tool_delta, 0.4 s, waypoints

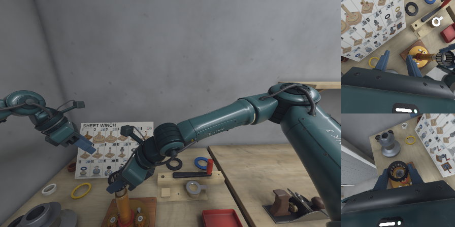R -153 291 250, -71 70 9, 13 0 99, 51. L -298 254 353, 36 87 34, 69 -1 -72, 46. Base. Head -18 19. Camera 540, 0 33 94, 100 0 0

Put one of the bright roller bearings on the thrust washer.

R430500568499499499490 L500500500 B500500500
